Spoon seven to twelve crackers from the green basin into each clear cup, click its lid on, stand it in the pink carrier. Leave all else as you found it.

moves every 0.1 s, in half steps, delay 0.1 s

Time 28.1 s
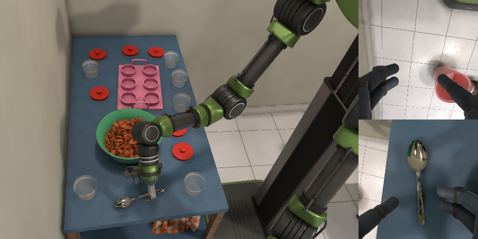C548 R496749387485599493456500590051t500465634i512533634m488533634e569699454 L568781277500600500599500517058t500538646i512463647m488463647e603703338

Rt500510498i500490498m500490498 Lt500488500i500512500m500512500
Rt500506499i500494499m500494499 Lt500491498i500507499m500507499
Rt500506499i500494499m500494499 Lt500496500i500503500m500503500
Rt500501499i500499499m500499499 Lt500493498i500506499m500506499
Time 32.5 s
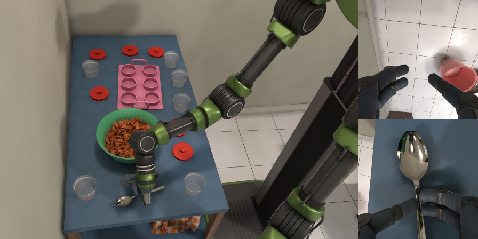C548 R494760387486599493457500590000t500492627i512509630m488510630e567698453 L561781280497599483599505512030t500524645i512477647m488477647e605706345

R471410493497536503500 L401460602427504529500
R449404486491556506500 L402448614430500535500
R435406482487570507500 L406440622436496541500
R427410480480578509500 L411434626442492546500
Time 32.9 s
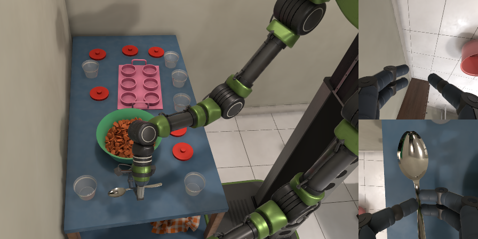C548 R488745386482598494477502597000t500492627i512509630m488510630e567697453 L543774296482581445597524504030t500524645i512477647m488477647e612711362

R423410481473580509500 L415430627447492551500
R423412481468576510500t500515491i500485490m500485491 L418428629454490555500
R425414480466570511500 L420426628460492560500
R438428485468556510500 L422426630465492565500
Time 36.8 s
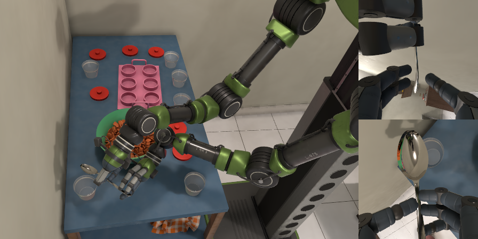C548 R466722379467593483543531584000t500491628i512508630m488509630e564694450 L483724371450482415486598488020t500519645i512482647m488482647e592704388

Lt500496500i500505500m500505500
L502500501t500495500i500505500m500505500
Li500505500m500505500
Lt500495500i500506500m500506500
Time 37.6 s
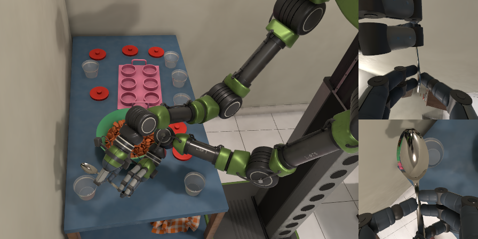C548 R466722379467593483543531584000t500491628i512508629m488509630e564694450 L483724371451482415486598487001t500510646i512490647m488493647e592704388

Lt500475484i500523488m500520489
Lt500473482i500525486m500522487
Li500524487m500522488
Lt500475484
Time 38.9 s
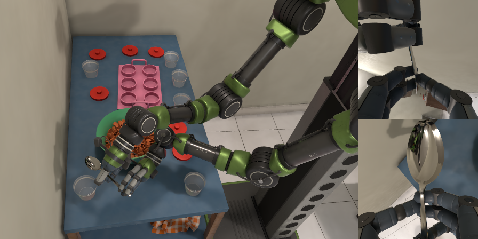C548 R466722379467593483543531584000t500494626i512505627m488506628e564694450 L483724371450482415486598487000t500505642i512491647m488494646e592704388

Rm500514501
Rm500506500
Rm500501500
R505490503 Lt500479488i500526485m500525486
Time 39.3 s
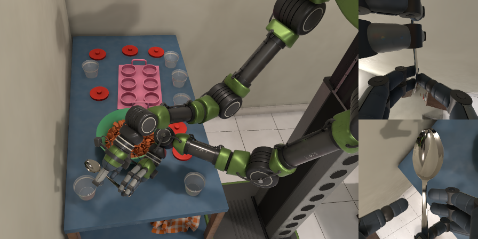C548 R466722379467593483543531584029t500477629i512522630m488525631e564694450 L483724371451482415486598487000t500505642i512492647m488493646e592704388

R510476506
R517458508
R523442510
R525438510
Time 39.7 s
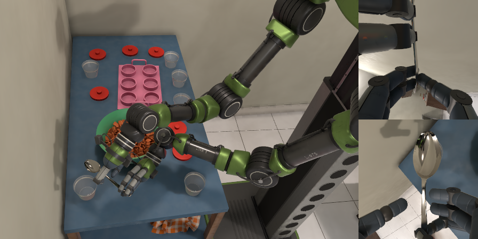C548 R467719380467593483543531584030t500476629i512523630m488523630e564695450 L483724371451482415486598487000t500506642i512492647m488493646e592704388

R523446509
R516462506
hold
hold
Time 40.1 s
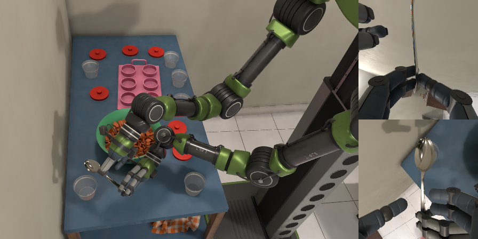C548 R471710381466593483543532584030t500476629i512523630m488523630e565695450 L483724371451482415486598487000t500506642i512492647m488493646e592704388

hold
hold
Rt500497502i500502502m500502502 Lt500480489m500526485
Rt500486511i500512511m500512511
Rt500468517i500531517m500531517
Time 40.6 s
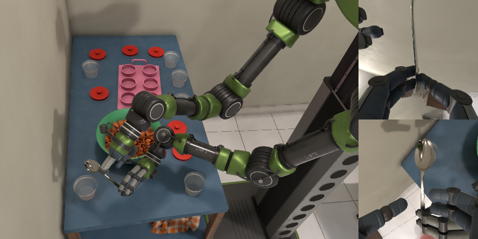C548 R471709381467593483543531584030t500476630i512523631m488524631e565695450 L483724371451482415486598487000t500506642i512492647m488493646e592704388

Rt500457514i500539514m500539514
Rt500463506i500535507m500535507
Rm500520501
Rt500490499i500513499m500513499
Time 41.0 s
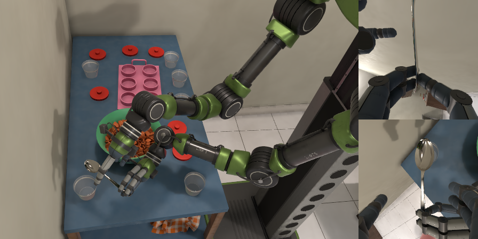C548 R471709381467593483543531584109t500435647i512561648m488561648e565695450 L483724371451482415486598487000t500506643i512493647m488493646e592704388

Rm500506499
hold
R505502513498500501500t500509500i500492500m500491500 L505496495498504494500
R510508537494500502500t500512500i500488500m500488500 L509496485494512483500
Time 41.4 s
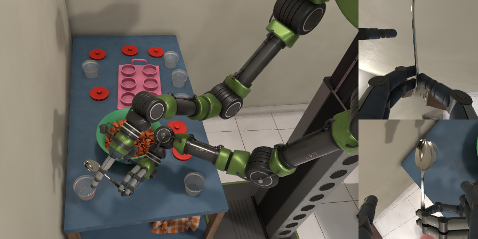C548 R471709381467593483543531584126t500425646i512574647m488574647e565695450 L483724371450482415486598487000t500506643i512493647m488493646e592704388

R524522570488502503500 L515492469488522468500
R543536600482506503500t500509499i500492499m500492499 L521486453484532455500
R572550611483506506500t500502500i500499500m500499500 L527478435485540444500
R605560601489502513500t500501499i500499499m500499499 L531470422491548440500
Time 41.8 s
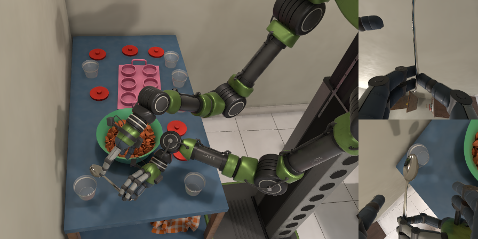C548 R475713393465591477544538581104t500439646i512560647m488560647e571701457 L485723366437488423504598482000t500506643i512493647m488493646e599707384

R635562572504492524500t500501500i500499500m500499500 L535462412495554439500t500480490i500526484m500526484
R658562542520480536500t500505500i500496500m500496500 L542454406494560444500
R669556516534468545500t500501500i500499500m500499500 L548448405489562451500
R673552498541460547500t500504500i500497500m500497500 L552446408479562458500
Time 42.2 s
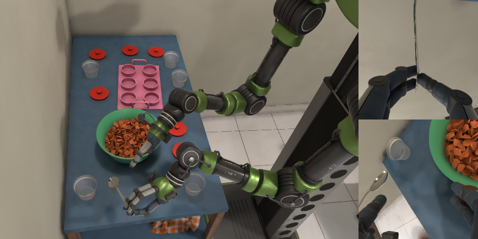C548 R497723405453585477534542585100t500441646i512559647m488558647e596712472 L490717352416512447530592473000t500506643i512493646m488493646e614712375

R673548490545452546500t500499500i500499500m500500499 L549452419474554465500
R672546484545446544500 L542462438473544474500
R667542481542444543500t500499500i500501500m500501500 L529474459479528483500
R657540482537442540500 L515486479
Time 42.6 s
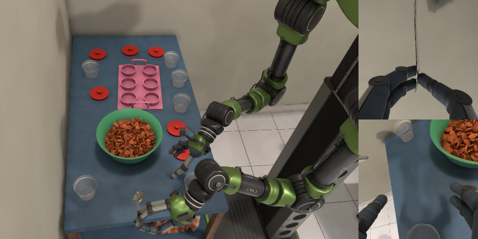C548 R526731404436575482499522597099t500441646i512557647m488557646e619713488 L498710339407524472535580452000t500506643i512493646m488493646e623713372

R634534484529448534500
R605526489523458523500
R570516492514472515500
R538508494 L502498501500500500500
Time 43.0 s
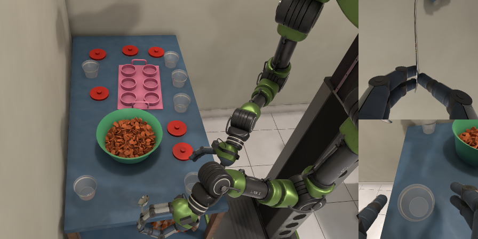C548 R547736402429565475469502595100t500441646i512558647m488558647e627709504 L499709338407526475536577447000t500506643i512493646m488493646e624713371

hold
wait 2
L502498499
R500502500t500503500i500496500m500496500
R495518497t500504500m500495500
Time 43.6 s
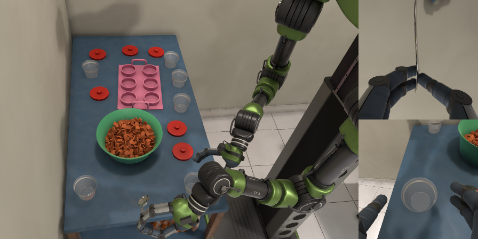C548 R550737401428564473465500594100t500441646i512558647m488558647e626708507 L499709338407526475536577447000t500506643i512493646m488493646e624713371

R486538493t500504500i500496500
R479560489
R474570488t500506500i500495500m500495500
R477568490t500501500i500499500m500498500 Lt500480490m500527483
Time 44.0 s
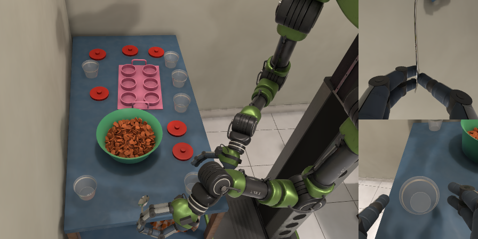C548 R548742400428564473465500594092t500445646i512554647m488554647e626709505 L499709337407526475536577447000t500506643i512493646m488493646e624713371

R481556490t500505500i500496500m500496500
R488534495t500498500i500501500m500502500
hold
R500504500
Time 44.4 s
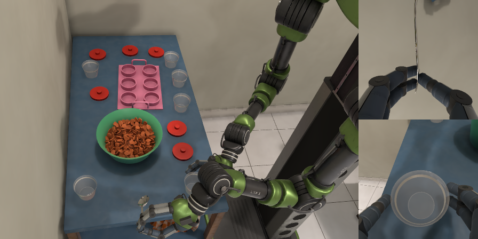C548 R544753398428564473465500594085t500449646i512551647m488551647e625710502 L499709337407526475536577447000t500507644i512493646m488493646e624713371

Rt500504500i500496500m500495500
Rt500504500m500495500
Rt500504500m500495500
Rt500504500i500495500m500495500
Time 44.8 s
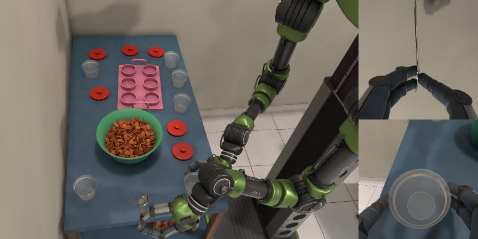C548 R544753398428564473465500594083t500449646i512550647m488549647e625710502 L499709337407526475536577447000t500507644i512493646m488494646e624713371

Rt500504500i500495500m500495500
Rt500504500m500495500
Rt500504500i500495500m500495500
Rt500504500i500495500m500495500
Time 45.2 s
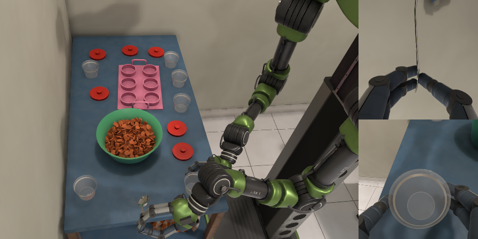C548 R544753398428564473465500594073t500454646i512545647m488544647e625710502 L499709337407526475536577447000t500507644i512493646m488494646e624713371

Rt500505500i500495500m500495500
Rt500505500i500495500m500495500
Rt500499500i500500499m500495500
Rt500501500i500499500m500499500
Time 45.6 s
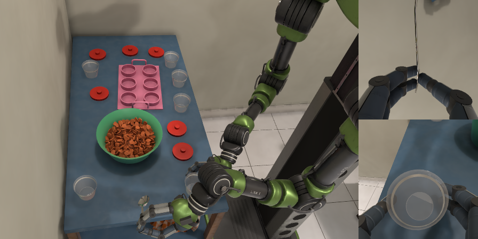C548 R544753398428564473465500594066t500456646i512541646m488538647e625710502 L499709337407526475536577447000t500507644i512493646m488494646e624713371

Rt500504500i500497500m500498500
Rt500510499i500494500m500496500
Rt500510498i500493499m500494499
Rt500509499
Rt500509499i500491499m500491499
Rm500492499
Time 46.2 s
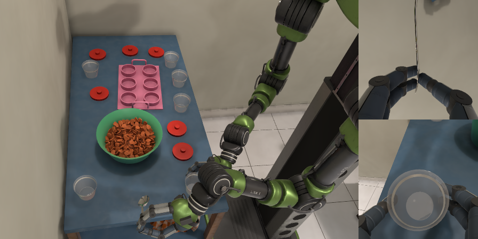C548 R544753398428564473465500594063t500459645i512541646m488538647e625710502 L499709337407526475536577447000t500507644i512493646m488494646e624713371

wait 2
R502474501 L489496520500512500500
R499448504 L473496540501526502500
R487420522 L450492569501546502500
R472408544499500498500 L433492592501560504500
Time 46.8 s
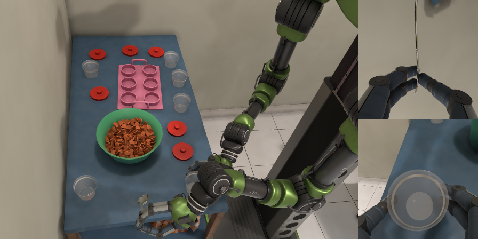C548 R544750398428564473465500594062t500459645i512540646m488538646e625710502 L497709340405526480532577445000t500507644i512493646m488494646e624713371

R452410579501502498500 L420488612500572506500
R435420608501504498500 L414486624499578511500
R424432629502508499500 L410486631498578515500
R421440640501510502500 L409484633497578519500
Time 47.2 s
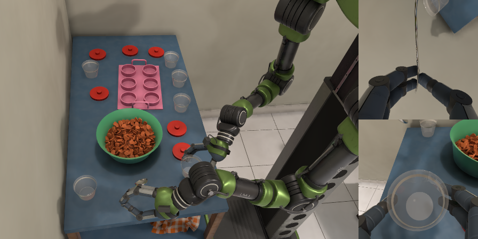C548 R537736409429566474465500594062t500459645i512540646m488538646e631709501 L484708358404523516508578437000t500507644i512493646m488494646e616712370

R422448644501512502500 L409484635497576521500
R423456648501514502500 L410484637498574523500
R426466652501512504500 L410484639499568527500
R427474655499512504500 L410484639499562527500
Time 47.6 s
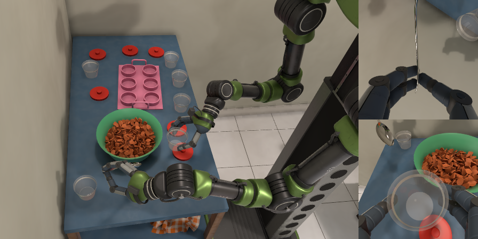C548 R523726433428565477471500596062t500459645i512540646m488538646e637709490 L469705381418513556472575441000t500507644i512493646m488494646e602709369

R430486659498508507500 L416484631499554527500t500480490i500526483
R434498660498504509500 L426486621498546525500
R441512654499500511500 L443490598497534521500
R449522639499498513500 L459492573498524515500
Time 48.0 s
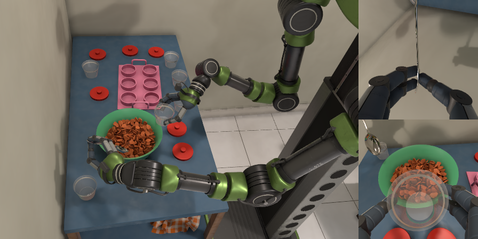C548 R510723458425562480475501597062t500459645i512540646m488538646e631711479 L454703403440503580442568454000t500507644i512494646m488494646e583701370

R463526611499498513500 L478494543498512509500
R476524581499498511500
R487516545
R495506520
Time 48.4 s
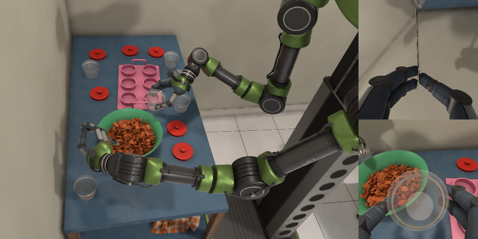C548 R503727479421557477473500596062t500459645i512540646m488538646e621713477 L448702413449500586433563460000t500507644i512494646m488494646e576696372

hold
hold
R502500499
hold
L502498499
